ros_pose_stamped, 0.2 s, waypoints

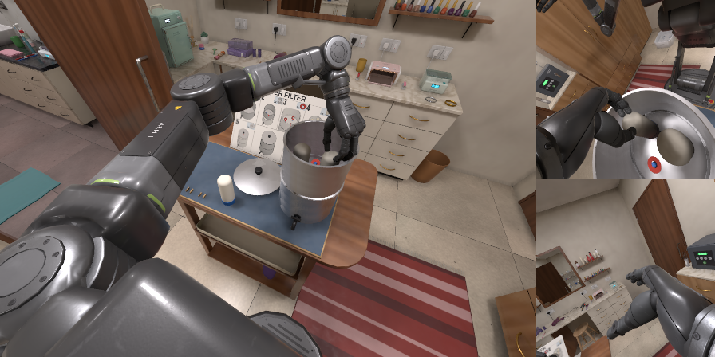R 282 -369 1372, 75 60 -30, 67 -67 32, 96, tips 15 -12 123, 21 106 124, 4 106 125, -13 107 122, -28 104 102. L 507 119 1112, 0 0 -100, 51 86 0, 27, tips 16 -26 124, 24 -67 125, 6 -69 125, -10 -42 58, -22 -41 53. Base. Head 30 48. Camera 60 71 1472, 58 32 -75, 50 -87 2
right_pose: {position: {x: 0.2822, y: -0.3691, z: 1.3721}, orientation: {x: -0.704, y: -0.391, z: -0.585, w: 0.099}}
right_gripper: {position: 0.0960}
right_thumb: {thumb_x: 0.0150, thumb_y: -0.0121, thumb_z: 0.1231}
right_index: {index_x: 0.0211, index_y: 0.1057, index_z: 0.1242}
right_middle: {middle_x: 0.0040, middle_y: 0.1064, middle_z: 0.1253}
right_ring: {ring_x: -0.0125, ring_y: 0.1067, ring_z: 0.1216}
right_little: {little_x: -0.0281, little_y: 0.1044, little_z: 0.1022}
left_pose: {position: {x: 0.5071, y: 0.1194, z: 1.1121}, orientation: {x: -0.266, y: -0.964, z: 0.000, w: 0.001}}
left_gripper: {position: 0.0270}
left_thumb: {thumb_x: 0.0163, thumb_y: -0.0262, thumb_z: 0.1240}
left_index: {index_x: 0.0236, index_y: -0.0670, index_z: 0.1247}
left_middle: {middle_x: 0.0059, middle_y: -0.0693, middle_z: 0.1248}
left_ring: {ring_x: -0.0097, ring_y: -0.0418, ring_z: 0.0579}
left_little: {little_x: -0.0217, little_y: -0.0411, little_z: 0.0527}
base: {forward: 0.0000, left: 0.0000, turn_left: 0.000}
head: {pan: 0.522, tilt: 0.839}

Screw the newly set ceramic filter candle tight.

right_pose: {position: {x: 0.2832, y: -0.3695, z: 1.3722}, orientation: {x: -0.704, y: -0.391, z: -0.585, w: 0.099}}
right_thumb: {thumb_x: 0.0149, thumb_y: -0.0120, thumb_z: 0.1231}
right_index: {index_x: 0.0211, index_y: 0.1056, index_z: 0.1242}
right_ring: {ring_x: -0.0126, ring_y: 0.1067, ring_z: 0.1216}
left_pose: {position: {x: 0.5083, y: 0.1190, z: 1.1144}, orientation: {x: -0.076, y: -0.997, z: -0.002, w: -0.002}}
left_gripper: {position: 0.0211}
left_thumb: {thumb_x: 0.0156, thumb_y: -0.0308, thumb_z: 0.1232}
left_index: {index_x: 0.0237, index_y: -0.0654, index_z: 0.1244}
left_middle: {middle_x: 0.0060, middle_y: -0.0679, middle_z: 0.1248}
left_ring: {ring_x: -0.0097, ring_y: -0.0415, ring_z: 0.0580}
left_little: {little_x: -0.0213, little_y: -0.0407, little_z: 0.0529}
base: {forward: 0.0001, left: 0.0000, turn_left: 0.000}
